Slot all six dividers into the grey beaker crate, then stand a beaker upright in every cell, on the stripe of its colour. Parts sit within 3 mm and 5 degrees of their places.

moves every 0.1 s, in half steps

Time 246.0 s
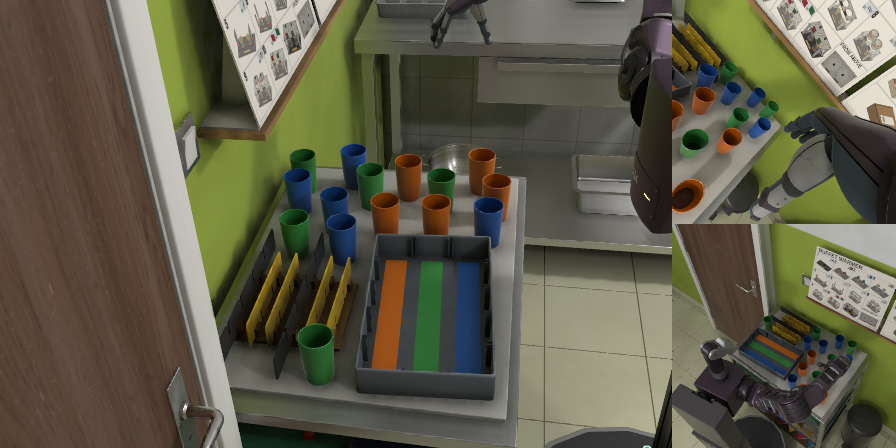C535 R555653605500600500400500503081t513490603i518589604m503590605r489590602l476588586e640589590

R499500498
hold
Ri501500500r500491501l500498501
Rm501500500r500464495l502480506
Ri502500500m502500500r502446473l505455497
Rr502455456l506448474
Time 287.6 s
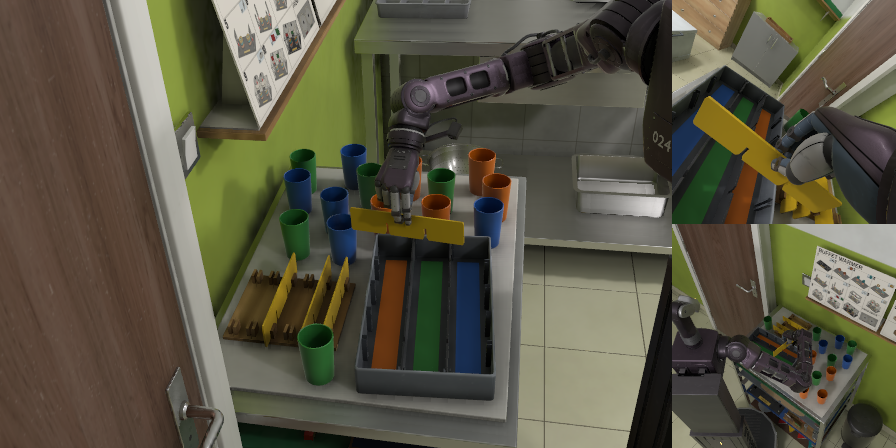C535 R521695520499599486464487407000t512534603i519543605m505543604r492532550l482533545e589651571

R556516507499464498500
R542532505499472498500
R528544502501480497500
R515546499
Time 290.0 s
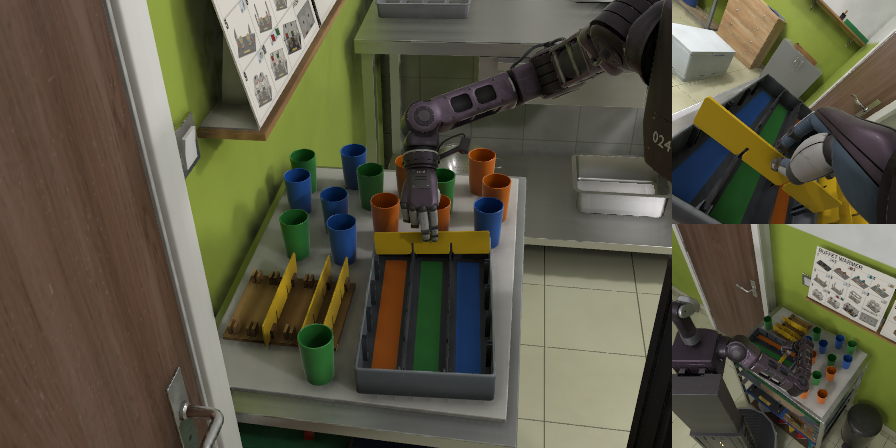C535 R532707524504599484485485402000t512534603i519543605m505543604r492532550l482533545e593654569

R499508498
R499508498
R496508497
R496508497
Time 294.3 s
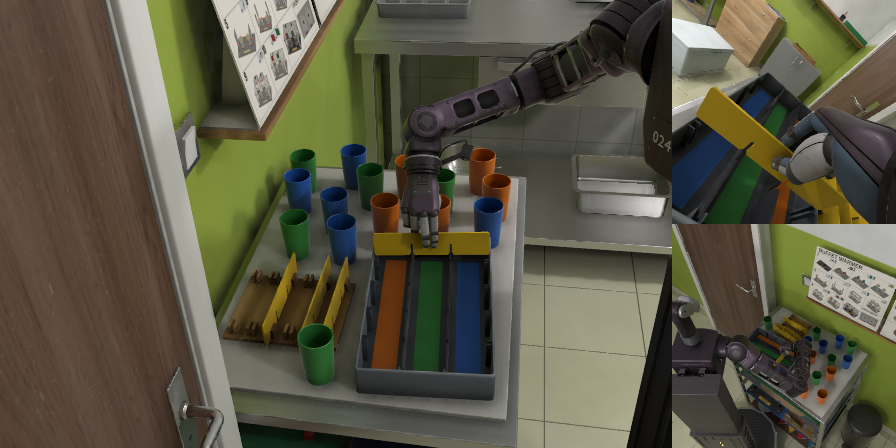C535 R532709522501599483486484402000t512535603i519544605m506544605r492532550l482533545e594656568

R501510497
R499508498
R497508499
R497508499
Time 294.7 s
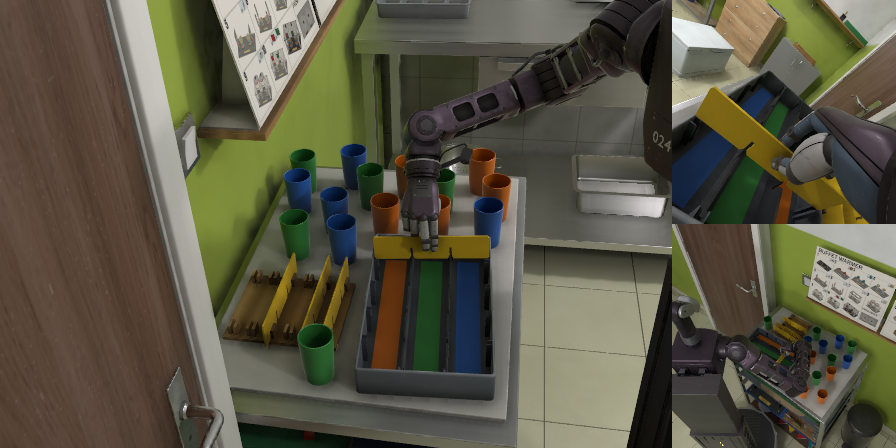C535 R532711522501599483486484402000t512535603i519544605m506544605r492532550l482533545e594657567

R499508498
R499510498
R499512498
R501512497
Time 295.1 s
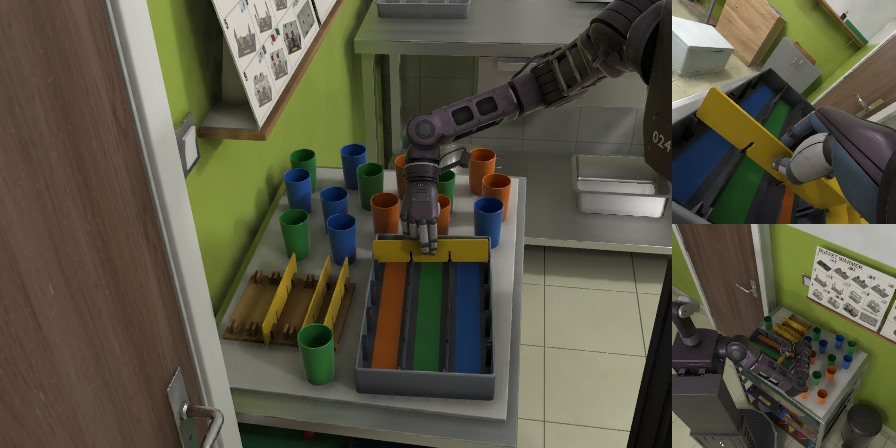C535 R531713522501599483486484402000t512535603i519544605m506544605r492532550l482533545e594658567

R501508497
hold
hold
hold
R501510497
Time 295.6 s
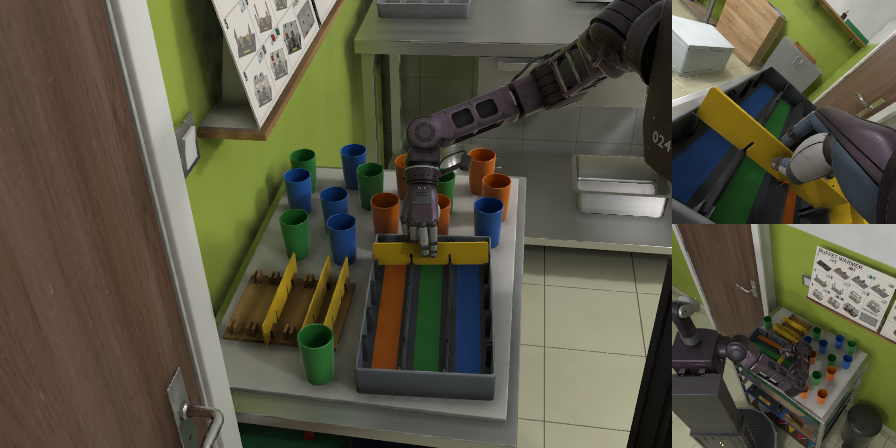C535 R532714522501599483486484402000t512535603i519544605m506544605r492532550l482533545e594659566

R502522499501500502500
R502528499502500504500
R501528497503500505500
R501526497
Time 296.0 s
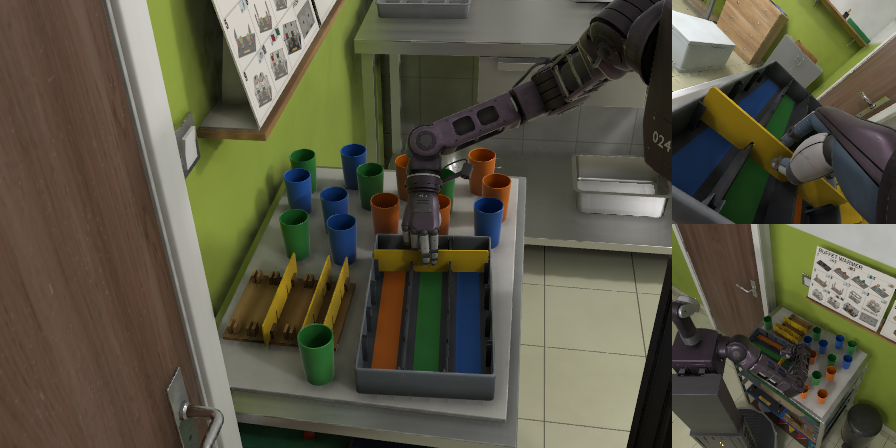C535 R532718522500599484486484402000t512535603i519544605m506544605r492532550l482533545e594661565

R503524496502500504500
R504520498
R502514499499500503500
R499508498
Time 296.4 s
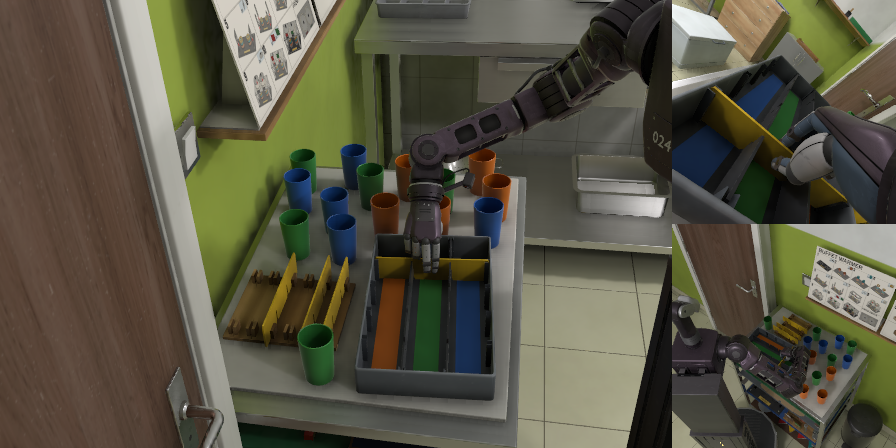C535 R532723522497599484486484402000t512535603i519544605m506544605r492532550l482533545e595663563

R499504498501500502500
R499502498
hold
hold
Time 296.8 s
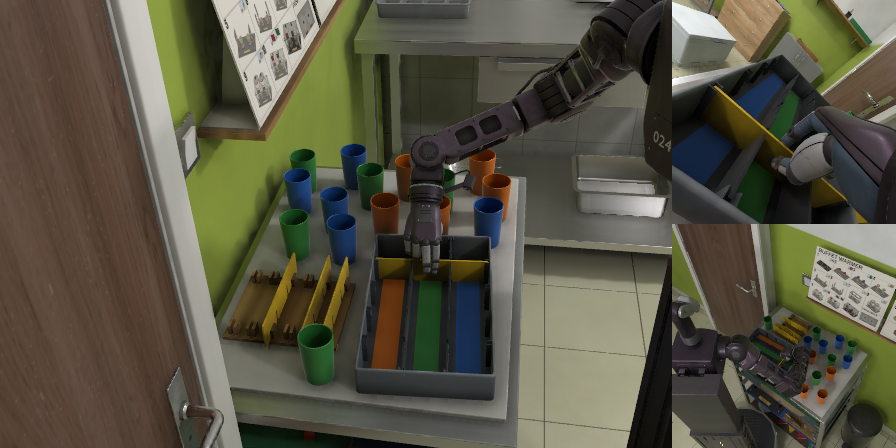C535 R532724522497599485486484402000t512535603i519544605m506544605r492532550l482533545e595663563

Rt502517493i498490496m499492496
R499500498t499500500i500499500m500499500
R499498498t500498500i500502500m500502500
R499496498t500496500i500504500m500504500
R501486497t500493500i500509500m500508500r500500501l500500501
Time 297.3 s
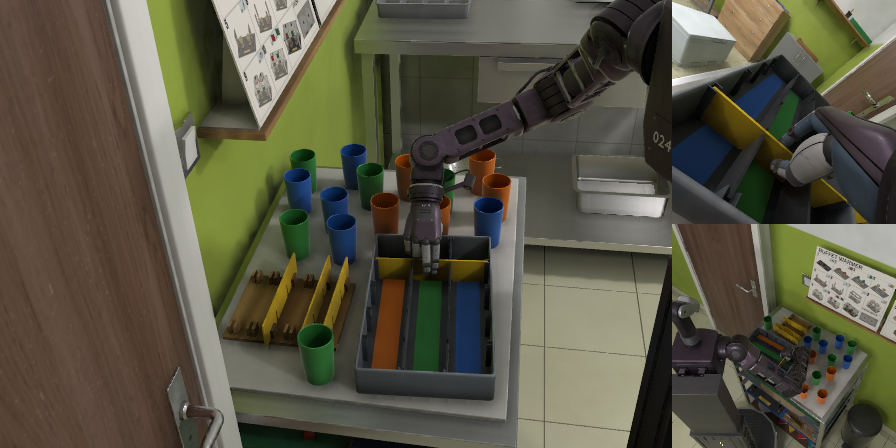C535 R532723522497599485486484402002t512532603i519546606m506547605r492532550l482533545e595663563

R501470497t500491501i500509500m500508500l500500502
R496440497500504500500t500495501i501506500m500505500r500501504l500500503
R489418496500508500500i501502500
R474428492500520500500l500500502
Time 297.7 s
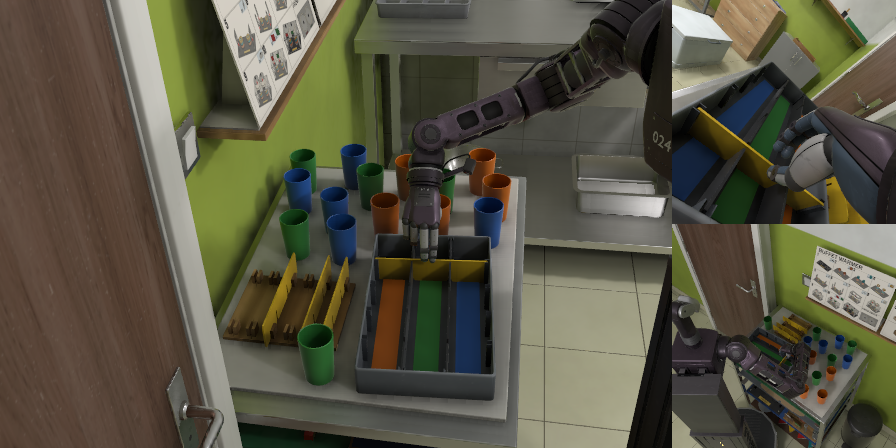C535 R531713522496599485484484403017t512525604i520554606m506554605r492532553l482533548e596658567

R458458486499530498500e488488508
R449484484499536498500r500501501l500500501
R445498486500538500500r499501502l500500502
R448504487500538500500
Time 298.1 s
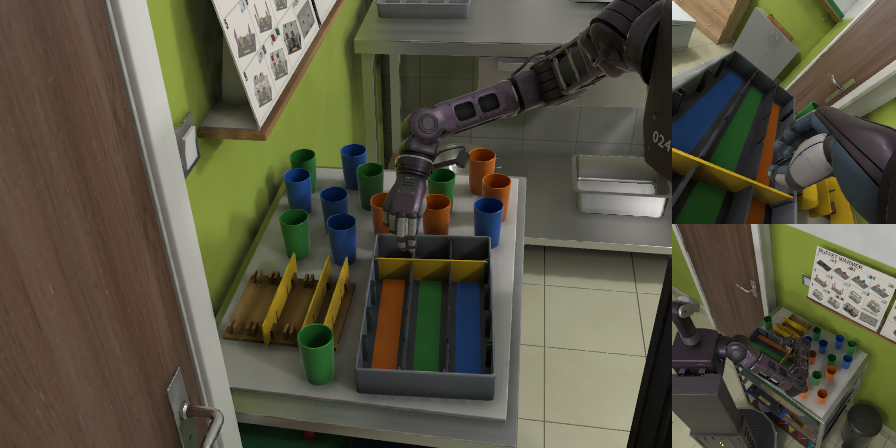C535 R522708519494599486462485409016t512525604i520554606m506554605r492533554l482533549e593658567

R448504487502538499500
R447504485502538499500
R447506485501538502500
R449506484501538502500
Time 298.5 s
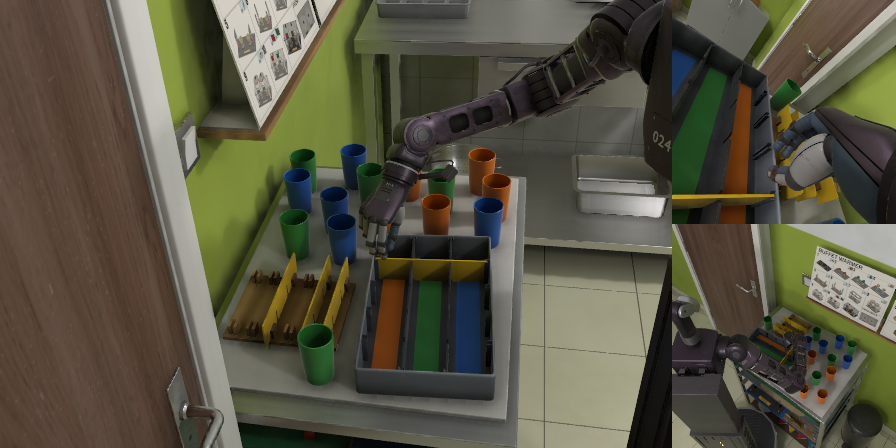C535 R511709517491599489439485422016t512525604i520554606m506554605r491533556l482533550e589661563

R449504486500538500500
R448504487500538500500
R448504487502538499500
R449504484502538499500
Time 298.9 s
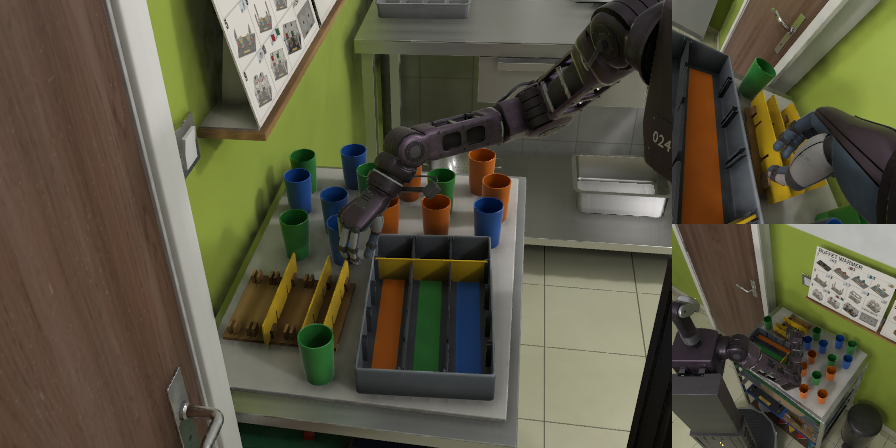C535 R500710515489599492421486441016t512525604i520554606m506554605r491533556l482533550e585667556

R449504484500538500500
R448504487500538500500
R448504487502538499500
R448504487502538499500
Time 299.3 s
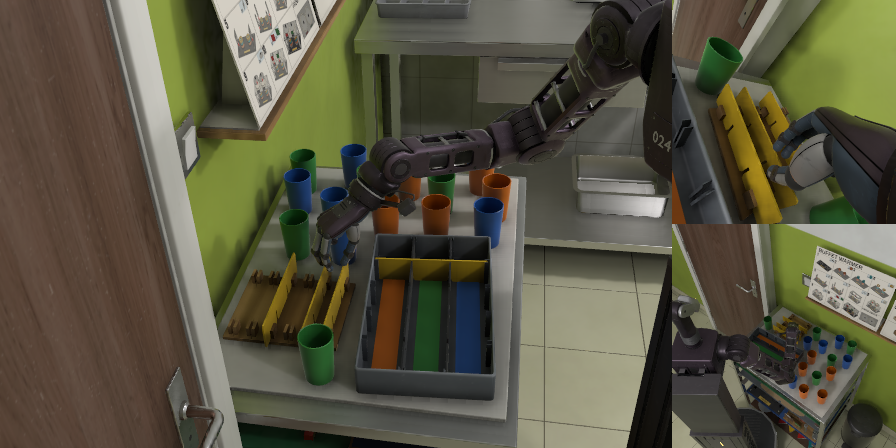C535 R489711513488599495408487463016t512525604i520554606m506554605r491533556l482533550e579674544

R449504486500538500500
R448504487500538500500
R448504487500538500500
R447504485503538501500
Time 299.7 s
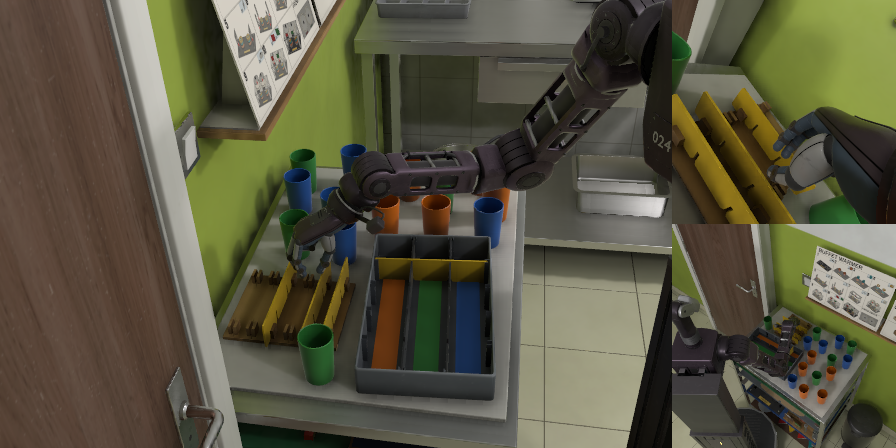C535 R478712510488599498401487489016t512525604i520554606m506554605r491533556l482533550e571677531

R449504486502538499500
R449504486500536500500
R453504489500534500500
R464502490501528502500
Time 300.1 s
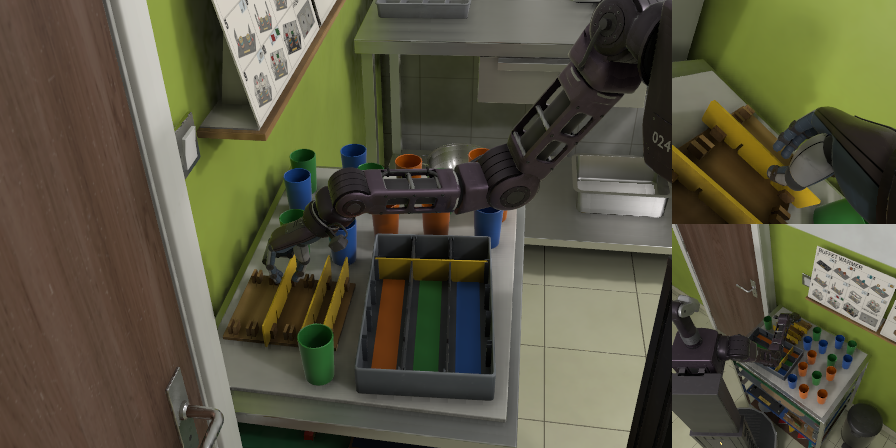C535 R468713508488599501402488514016t512525604i520554606m506554605r491533556l482533550e562676518

R479500492503518501500
R491500495500508500500
R499498498500502500500
hold
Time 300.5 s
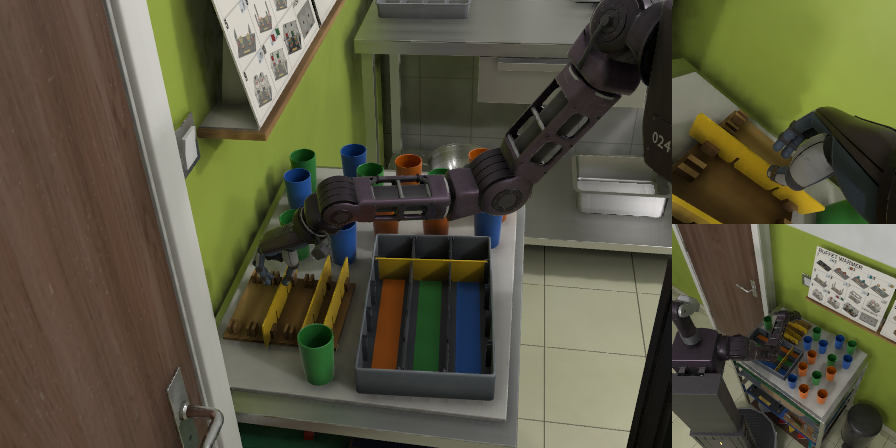C535 R465714507488599503403488522016t512525604i520554606m506554605r491533556l482533550e559675513

R502498499
hold
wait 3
R504498500
hold
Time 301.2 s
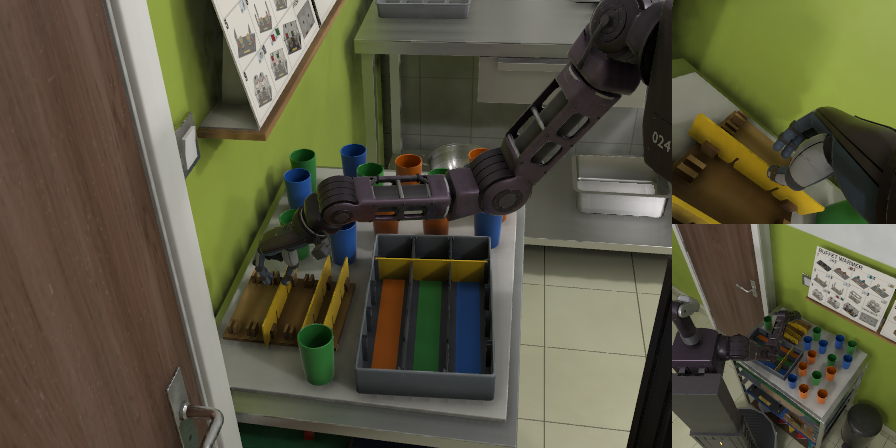C535 R465714507488599503403488522016t512525604i520554606m506554605r491533556l482533550e559675513

hold
hold
R504516498t500505500i500494500m500495500
R504530498
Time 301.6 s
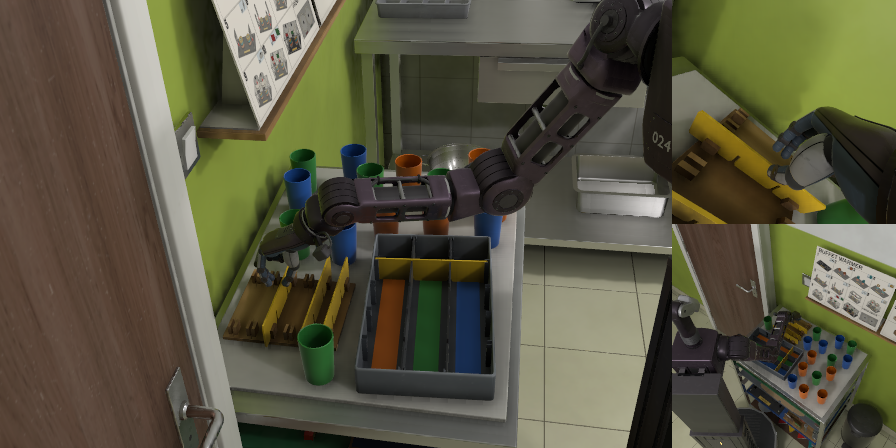C535 R465716507488599503403488522012t512527604i520552606m506551605r491533556l482533550e559675513

R504532498i500494500m500495500
R502520499t500505500i500493499m500495500
R502510499t500504500i500494500m500495500
R502504499t500504500i500494500m500495500
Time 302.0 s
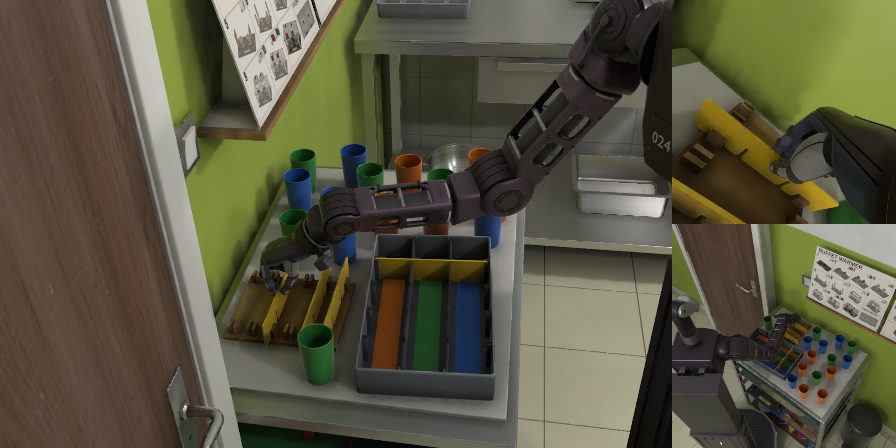C535 R465719507488599503403488522001t512532605i520545606m506546605r491533556l482533550e560675513

Rt500501499i499499499m500499499
Rt502515494i498493496m499494496r500500499l500500499
Rt504528486i496487493m498489493r500500497l500500498
Rt506535479i495482490m498485491l501500498
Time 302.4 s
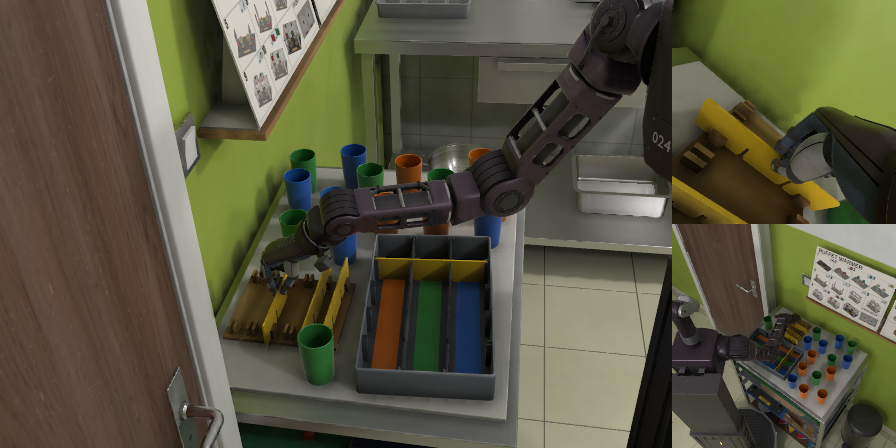C535 R465720507488599503403488522000t511534604i518544605m502544604r491533554l482533549e560675513

Rt506533480i496482490m500485491l501500498
Rm502485491r500500498l501500498
Rr500500498
Rt505531481r500500498l500500498
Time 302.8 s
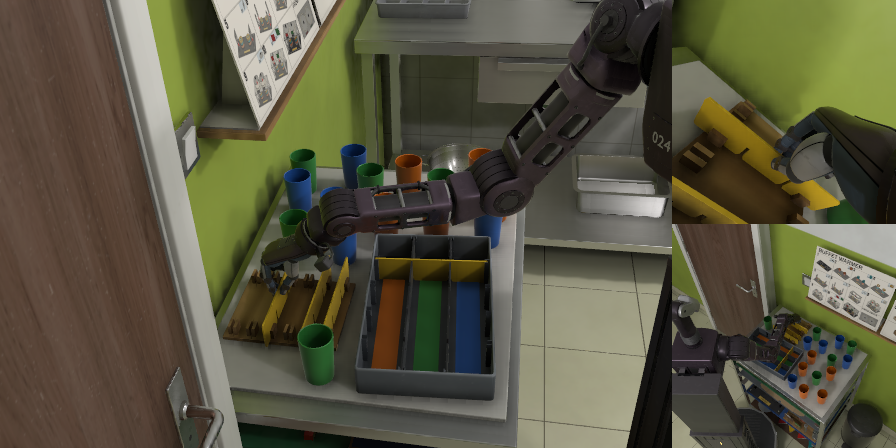C535 R465720508488599503403488522000t513535603i520544605m506544604r492533552l482533547e560675513

hold
Rr500498498
hold
hold
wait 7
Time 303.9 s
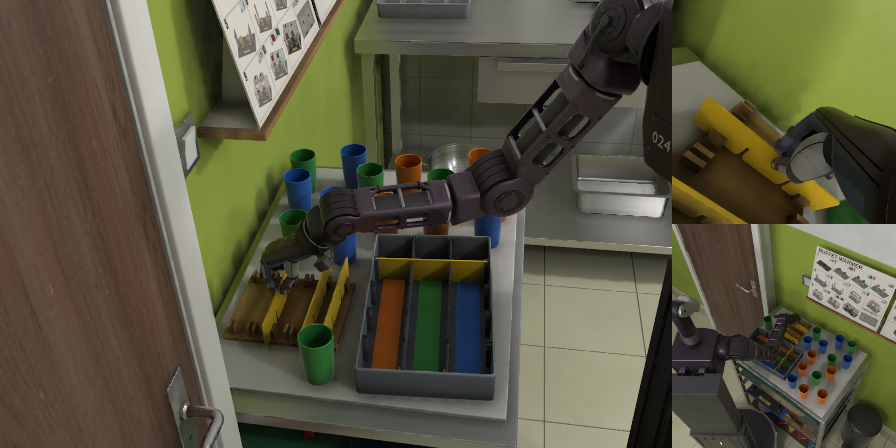C535 R465720507488599503403488522000t513535603i520544605m506544604r492531550l482533546e560675513

R502482499
R504460498
R513432499500492500500
R523418498500484500500
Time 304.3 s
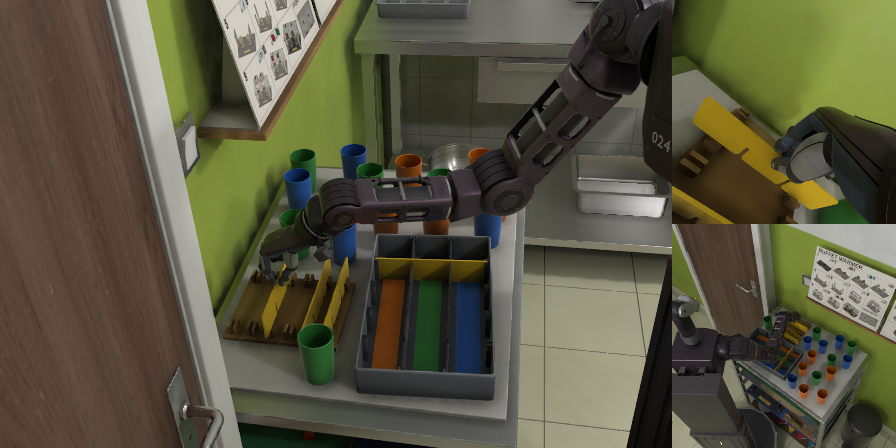C535 R466713507488599503403488521000t513535603i520544605m506545604r492531550l482533546e560676514

R539432499500474500500
R552460498498464501500
R558482497497460499500
R558492497497458499500
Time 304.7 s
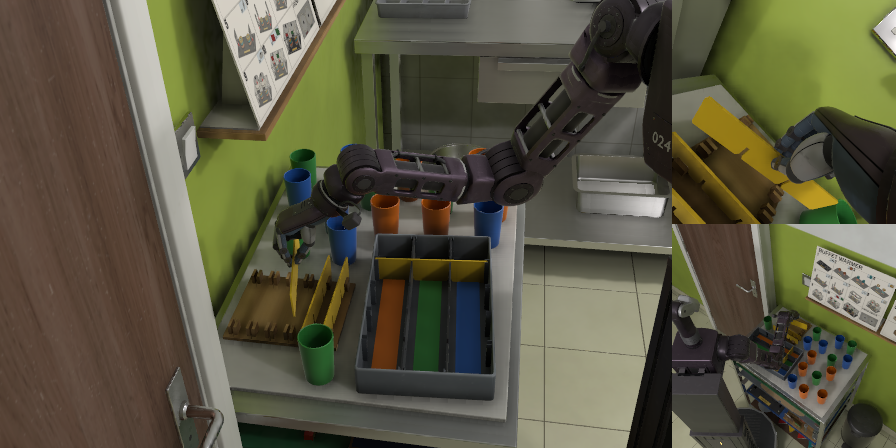C535 R473703507487599500401487503000t513535603i520544605m506545604r492531550l482533546e567677524

R556498498499458498500
R556500498498458501500
R556498496498460501500
R558498497498458501500
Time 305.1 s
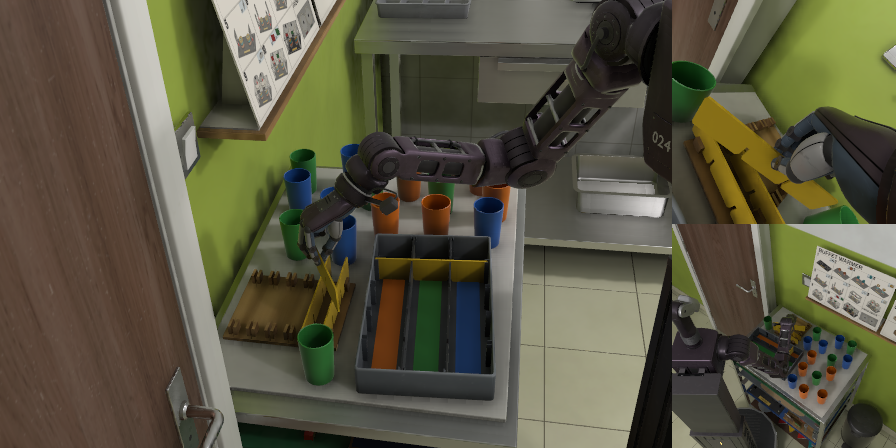C535 R486703507488599495405487471000t513535603i520544605m506545604r492531550l482533546e575677536

R556498498499458498500
R556498498499460498500
R556498496497460499500
R556498496497460499500
